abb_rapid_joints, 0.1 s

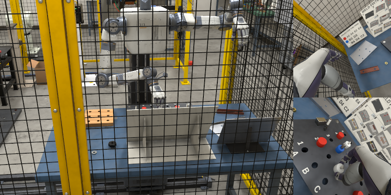R joints 6 14 -48 117 -10 -80 37, 408 -14 51, 2 -2 -100, 97 23 2, 13, tips 18 26 124, 17 64 126, 6 45 63, -10 43 56, -22 42 51. L joints -37 82 68 117 90 -84 14, 424 446 427, 0 0 -100, -99 13 0, 96, tips 15 12 123, 21 -106 124, 4 -106 125, -13 -107 122, -28 -104 102. Torso joints 804. Base. Camera 2035 -586 910, -87 26 -42, 29 96 0
T_ROB_R: MoveAbsJ [5.9,14.1,-48.2,117.1,-9.8,-80.3,37.3], vmax, fine, tool0;
T_ROB_R: g_MoveTo 12.6;
T_ROB_R: Set_thumb [17.8,26.5,124.4];
T_ROB_R: Set_index [17.2,63.5,125.7];
T_ROB_R: Set_middle [6.2,44.8,63.0];
T_ROB_R: Set_ring [-10.3,42.6,55.5];
T_ROB_R: Set_little [-22.0,42.2,50.7];
T_ROB_L: MoveAbsJ [-36.9,82.5,67.8,116.8,89.7,-83.9,13.6], vmax, fine, tool0;
T_ROB_L: g_MoveTo 96.0;
T_ROB_L: Set_thumb [15.0,12.0,123.1];
T_ROB_L: Set_index [21.1,-105.7,124.2];
T_ROB_L: Set_middle [4.0,-106.2,125.3];
T_ROB_L: Set_ring [-12.5,-106.9,121.5];
T_ROB_L: Set_little [-28.2,-104.4,102.2];
Set_torso [804.1];
Set_base [0.0,0.0,0.0];

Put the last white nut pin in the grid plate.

T_ROB_R: MoveAbsJ [5.9,14.1,-48.2,117.0,-9.8,-80.3,37.4], vmax, fine, tool0;
T_ROB_R: g_MoveTo 15.3;
T_ROB_R: Set_thumb [17.8,23.5,124.4];
T_ROB_R: Set_index [18.2,66.5,125.7];
T_ROB_R: Set_middle [6.2,44.3,63.3];
T_ROB_R: Set_ring [-10.4,42.9,55.2];
T_ROB_R: Set_little [-21.6,42.2,50.7];
Set_base [0.0,-0.1,0.0];
